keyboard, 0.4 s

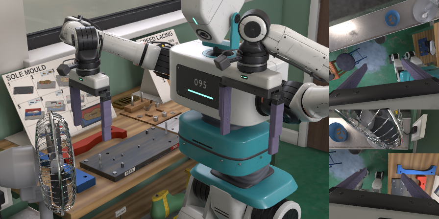R -211 625 1395, 0 100 0, -67 0 74, 128. L 183 528 1115, 0 100 0, -67 0 74, 128. Base. Camera 887, 0 38 93, 100 1 0

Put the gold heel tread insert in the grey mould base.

R> a14 f7 w11 e2 x26
